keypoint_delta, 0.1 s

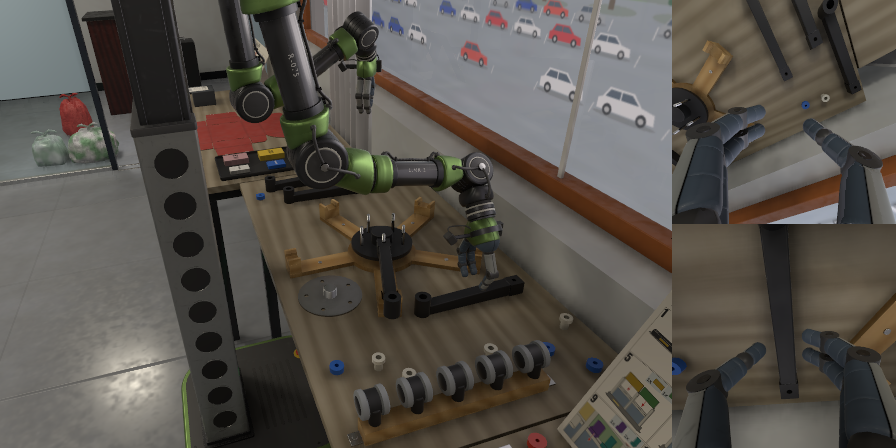R 294 673 907, 0 100 0, -31 0 95, 39, tips 0 -29 145, 12 28 147, -12 28 146. L 80 447 1472, 0 100 0, 30 0 95, 41, tips 0 30 145, 12 -29 147, -12 -29 147. Base. Camera 740, -2 50 86, 100 3 0

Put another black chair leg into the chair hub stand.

R500533499501500496498500505t500500500i500500500m500500500 L500500500501500504499500496t500500500 B500500500
